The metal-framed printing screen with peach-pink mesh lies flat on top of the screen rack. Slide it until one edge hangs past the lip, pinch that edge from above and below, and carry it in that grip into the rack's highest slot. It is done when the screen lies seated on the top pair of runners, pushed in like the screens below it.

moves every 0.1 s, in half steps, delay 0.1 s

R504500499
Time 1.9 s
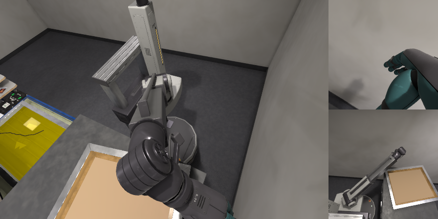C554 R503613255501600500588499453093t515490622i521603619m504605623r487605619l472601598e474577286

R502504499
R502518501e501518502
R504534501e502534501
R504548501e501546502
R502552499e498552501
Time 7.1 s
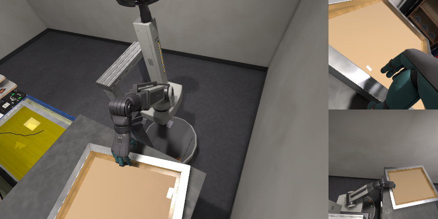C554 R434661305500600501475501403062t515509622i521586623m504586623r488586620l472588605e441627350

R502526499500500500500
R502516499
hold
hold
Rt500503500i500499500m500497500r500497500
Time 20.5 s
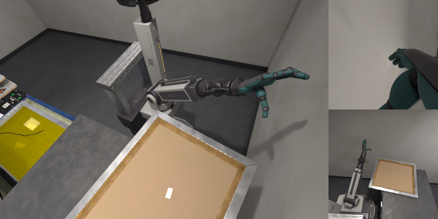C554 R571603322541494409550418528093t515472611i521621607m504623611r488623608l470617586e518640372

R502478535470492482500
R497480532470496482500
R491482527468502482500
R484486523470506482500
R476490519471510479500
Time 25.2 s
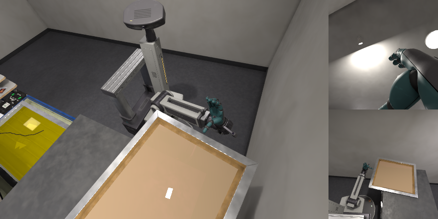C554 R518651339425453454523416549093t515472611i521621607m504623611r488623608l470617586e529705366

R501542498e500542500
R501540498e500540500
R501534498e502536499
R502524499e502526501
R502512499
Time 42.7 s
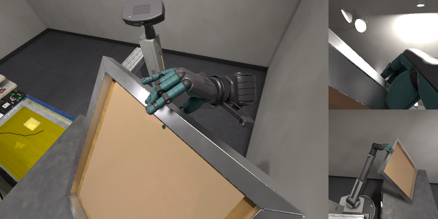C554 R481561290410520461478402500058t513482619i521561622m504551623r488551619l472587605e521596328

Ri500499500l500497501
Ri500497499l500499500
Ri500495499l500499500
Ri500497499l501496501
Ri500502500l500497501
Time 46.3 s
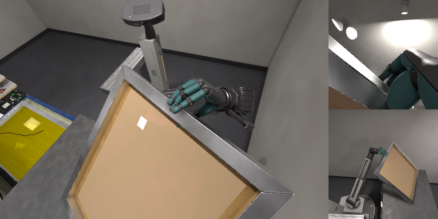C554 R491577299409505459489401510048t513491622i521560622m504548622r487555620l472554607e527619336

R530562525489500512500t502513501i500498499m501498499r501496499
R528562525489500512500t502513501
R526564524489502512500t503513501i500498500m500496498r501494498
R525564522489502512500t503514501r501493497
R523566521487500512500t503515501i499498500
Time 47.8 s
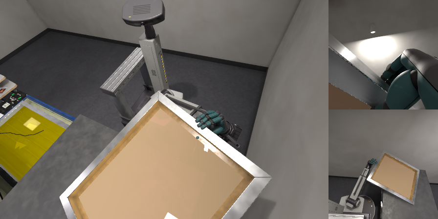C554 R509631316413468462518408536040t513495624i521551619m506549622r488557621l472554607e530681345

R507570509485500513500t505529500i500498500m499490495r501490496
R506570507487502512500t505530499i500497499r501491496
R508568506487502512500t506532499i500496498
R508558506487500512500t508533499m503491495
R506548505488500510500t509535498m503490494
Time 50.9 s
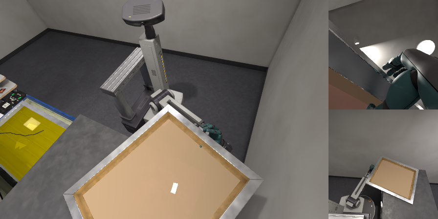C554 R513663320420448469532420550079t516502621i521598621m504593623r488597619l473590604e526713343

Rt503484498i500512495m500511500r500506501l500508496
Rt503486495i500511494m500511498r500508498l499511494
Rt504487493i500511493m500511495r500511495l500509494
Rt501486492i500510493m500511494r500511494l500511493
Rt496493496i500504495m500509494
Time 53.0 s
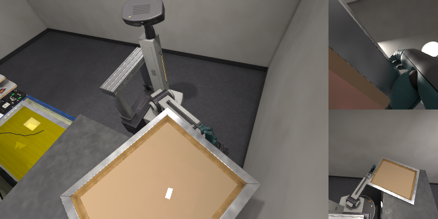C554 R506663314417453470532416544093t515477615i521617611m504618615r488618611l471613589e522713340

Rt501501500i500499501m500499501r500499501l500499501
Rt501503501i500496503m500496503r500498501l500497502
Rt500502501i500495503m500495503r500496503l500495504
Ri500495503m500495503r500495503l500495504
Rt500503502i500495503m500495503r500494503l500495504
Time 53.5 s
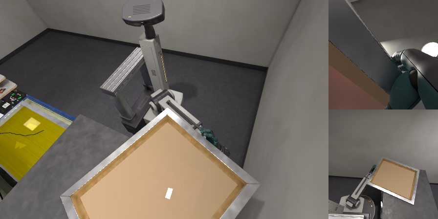C554 R507664312416453471532416543093t515481617i521611614m504613618r488613616l471607594e523713338

Ri500496503m500496503r500493503l500495503
Rt500503502i500496503m500496503r500495503l500495503
Rt500504502i500494503m500495503r500497502l500496502
Rt500504502i500494503m500494502r500496501l500499501
Rt500505502i500495502m500494501r500495500
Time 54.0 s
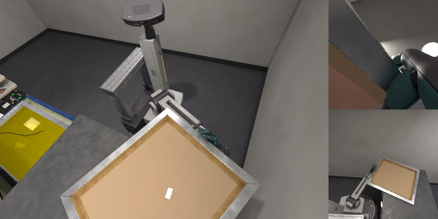C554 R507664312416453471532416543093t515486620i521604619m504606623r488605620l471600599e523713338

Rt500505501i500496501m500495500
Rt500505501i500496502m500496500r500497499l501498501
Rt501499500m500496500r500496500l501497502
Ri500501500m500496500r500495500
Ri501500500m500496500r500495500
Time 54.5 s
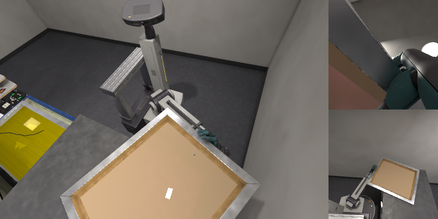C554 R507664312416453471532416543093t515489622i521598621m504598623r488597619l472598600e523713338

Ri500496501m500496500r500495500l500497501
Ri500496501m500496500r500495500l500497502
Rm500496500r500495500l500498501
Ri500497501m500496500r500495500l500504498
Rm500496500r500495500l500502499
Ri500497501m500496500r500495500l500498501
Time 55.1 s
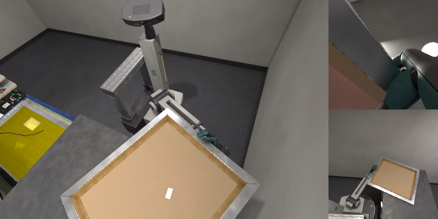C554 R507664312416453471532416543089t515488621i521593622m504591623r488588619l472597601e523713338

Ri500496501m500495500r500495500l500497501
Ri500495501m500495500r500495500l500497501
Ri500495501m500495500r500495500l500498501
Ri500495500m500495500r500495500l500505498
Ri500497500m500495500r500495500
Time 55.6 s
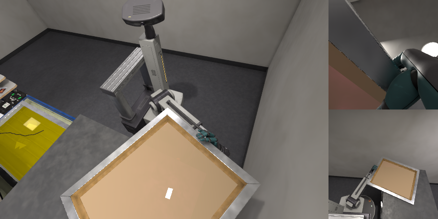C554 R507664312416453471532416543082t515488621i521586623m504584623r488581619l472594602e523713338

Ri500498500m500494500r500495500l500502499
Ri500496500m500494500r500495500l500497502
Rm500494500r500495500l500497501
Rm500494500r499495500l500498501
Ri500497500m500494500r499495500l500497501
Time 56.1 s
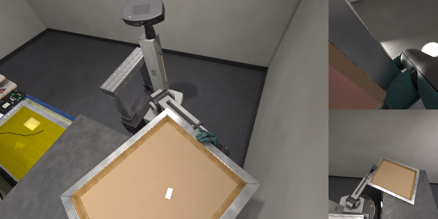C554 R507664312416453471532416543074t515488621i521581623m504575623r488573619l472595602e523713338

Ri500497500m500494500r500495500l500496502
Ri500497500m500494500r500495500l500498501
Ri500496500m500494500r500495500
Ri500495500m500494500r500495500l500497501
Ri500494500m500494500r500495500l500496501
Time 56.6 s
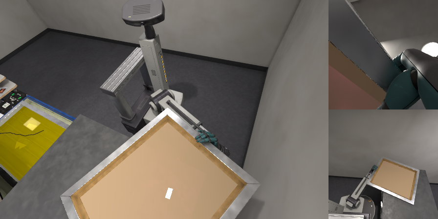C554 R507664312416453471532416543067t515488621i521576623m504565623r487565619l472592603e523713338

Ri500493500m500494500r500495500
Ri500493500m500494500r500495500l501500500
Ri500493500m500494500r500495500l500502500
Ri500493499m500494499r500495500
Ri500493499m500495499r500495500l500499501
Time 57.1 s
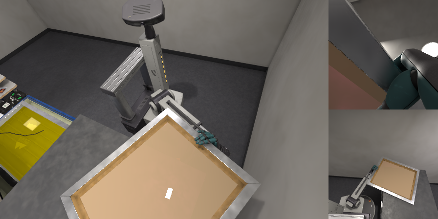C554 R507664312416453471532416543057t515488621i521565623m504555623r487557620l472590604e523713338

Rm500497500r500495500l500497501
Rr500499500l500496501
R501500498i500498499l500496501
Ri500496499l500498501
Ri500499500l501500500
Ri500502501l501499500
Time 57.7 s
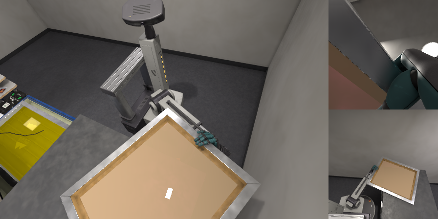C554 R507664312416453471532416543051t515488621i521558622m504552623r487554620l472585605e523713338

Ri500502501l500497501
Ri500498500
Ri500496499
Ri500496499l501496501
Rt500513503i500496499m500496499r500498499l501494501
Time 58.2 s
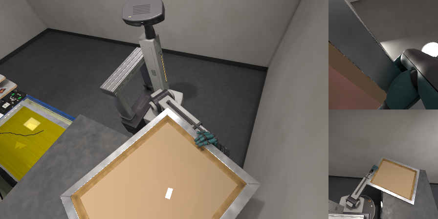C554 R507664312416453471532416543051t515488621i521556621m504552623r487554620l472582606e523713338

Rt500529503i499490497m500493497r501496498l501491501
Rt501543500i499484493m501490494r501495498l500490501
Rt502541499i499485494l500493501
Rt503542497m500494497
Ri500496498m499497499r501495498
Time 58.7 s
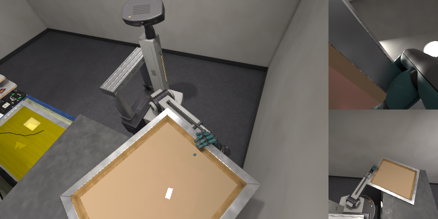C554 R507664312415456470530414542036t515493624i520546618m506542618r488552619l472576608e524712338

Ri500495498m499498500l501497500
R502498501i500494497r500497499
R503496503
hold
R502496501t502540497i500499499m501496497r500496498
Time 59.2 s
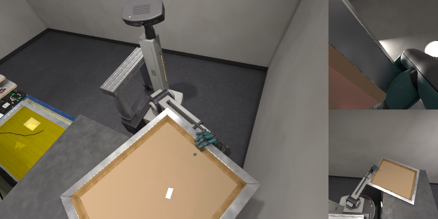C554 R507664312415457470529413541035t515494624i520544617m504543620r488552619l472576607e524712339

hold
R502498501494502508500i500500501m501495497
R502494501t502539497m500497498
R502480499i500498499e491488490
R500464500i499493497r501497499e491472490
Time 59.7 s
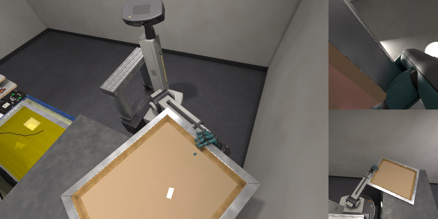C554 R507663312415457470530413540037t515494624i521549619m504543619r487551618l471576607e524712339

R500448500i499494497l502497500e490458488
R498436501i500497499e488448489
R500440500t504540498i500498499e486452487
R501448502r500498499l501497500e485460485
R501450502t506541498i499495498m501497499e483462486
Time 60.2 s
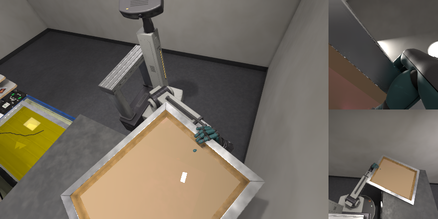C554 R507650312414459469528412539040t512491623i521549619m504543619r488552619l472577607e525699340

R499454502e482466487
R498468501t509541499l500498500e483480484
R500486500486502517500
R500494500485504521500t512542499i500491497m500498499r500499500l499498500
R500492500485504521500
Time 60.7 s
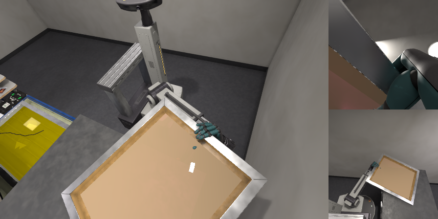C554 R507644312415458469528413540043t510489622i520552620m505542620r487553619l472577607e525691340

R498490501t514543499m500499499
R498492501487502518500t516543500i500488496r501497499
R496482499
R490456495493502512500t518543500m499500500
R485432490498502507500
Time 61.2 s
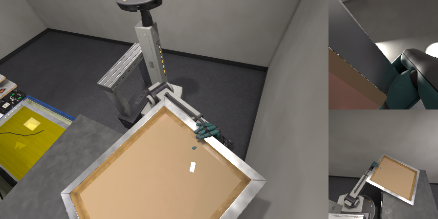C554 R506642312415457470530414541046t509487622i522553621m505542619r488553619l472577607e524692339

R484424488499502504500t520544500r500498499l499499500
R484422488499502504500
R483424486500502506500t521544500m501500500r500499500
R482426487500500506500
R481428485499500504500
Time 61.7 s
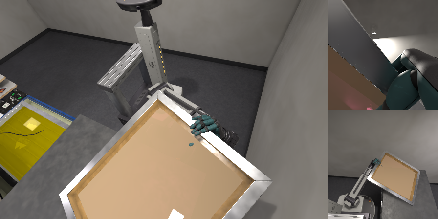C554 R502624308411469468521407532046t512486622i522552620m504543620r488553619l471576608e525674338

R480428483497498505500t520544499i498490496m500496497
R480428483497498505500l502497500
R478430481499498504500
R478430481497498505500m499499500l501498500
R476432480497498505500l499497500
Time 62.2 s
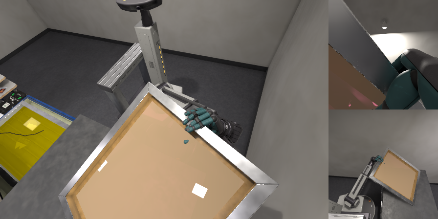C554 R496607303408481466511403523046t513486622i521553620m505541618r488553620l472574608e524655336

R475434478497498503500
R475434478497498503500
R472434477497498505500t520545499m501497498l499497500
R472434475497498505500
R470436475497498503500
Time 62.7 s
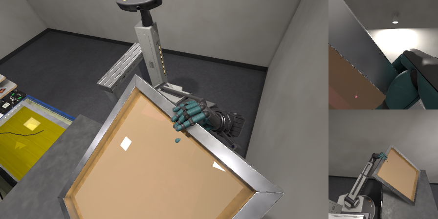C554 R489591296407493465502401514046t513486622i521553620m504542619r488553620l471571608e522636332

R469438473497498503500
R469438473497500503500
R469440471495498506500
R467442472495498506500
R465442473495498504500
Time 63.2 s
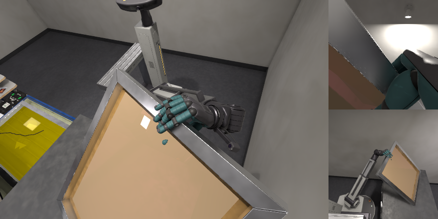C554 R480577288407504465493400506047t514486622i521553620m504542619r488553620l471571608e518618326

R466442470495498504500
R466444468495498506500t519545499l499498500
R466446468493500506500
R468452474491500507500
R476462480490498509500
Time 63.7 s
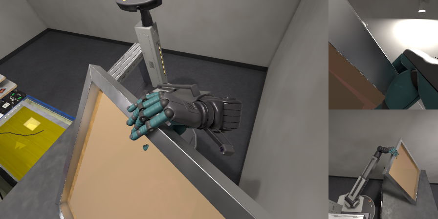C554 R470564279407515466485401499048t515485622i521553620m504542619r488554620l470570608e512601319

R484470488491498511500r500496499l499498500
R487474491489500512500
R490478493489500512500
hold
R501490502487500512500t516546500i499491497m501496498r501494498l501499500
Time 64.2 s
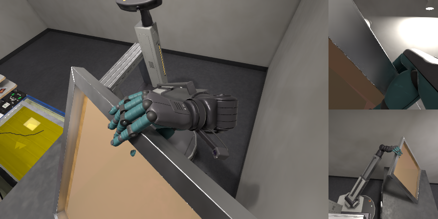C554 R465559275408518465482402496049t517484622i521553620m504543620r487555621l470569608e508593315

hold
Rt514546500m501495497
R500488500
R492476494
R484464488
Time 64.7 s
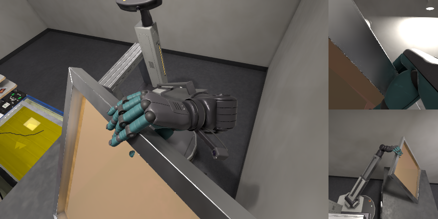C554 R465558274408518465482402496049t517483621i520553620m505542620r487555621l471569608e507593314

R482460487t513546501
R482460487
R482460487
R486464487t513547501i500491497m500497498l502496500
R494476495
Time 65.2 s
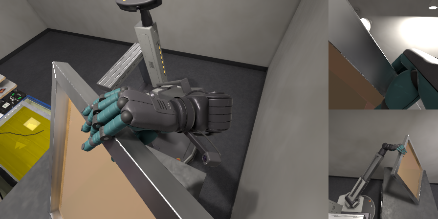C554 R459550269408518465482402496051t516482621i520554621m505542620r487555621l471569608e503585310

hold
Rt513547501m499499499
hold
R503490503
R503478503e498482501
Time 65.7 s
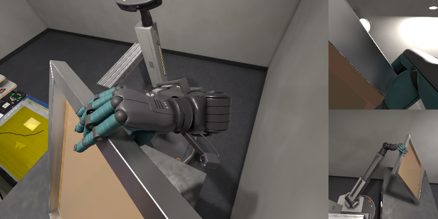C554 R459548269408518465482402496052t516482621i520555621m505543620r487554621l472567608e502583309

R503460503t512547501i500489496m500497498l499498500e498466501
R504450505t501552501i499482493m501496498r501492497l501498500e498456501
R503450503e498458499
R501456502485500515500
R501472502t504552501i496486494m501497498l501497500
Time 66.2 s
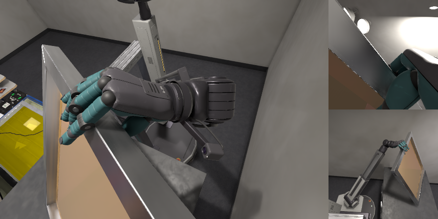C554 R459539269408519465481402497050t511482620i524551620m504542619r487553620l472567608e502574309

R503486503t510552501i496489495r501492497l500496500
Rt516552502i497493497l500499500
Rt520552502m501499499r502490496l499500500
Rt522552502i499492496
hold
